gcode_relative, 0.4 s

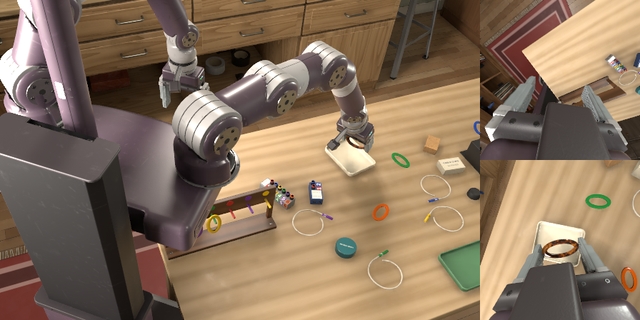R 590 -463 90, 43 -15 -89, -32 -95 0, 69. L 350 -12 276, 0 0 -100, 0 -100 0, 94. Base. Camera -599 -456 1173, 66 20 -72, 33 -94 4

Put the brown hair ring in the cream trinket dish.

T1 G91 G1 X0.2 Y1.0 Z-4.4 A0.0 B0.0 C0.0 S66.0
T2 G91 G1 X-0.6 Y0.1 Z0.2
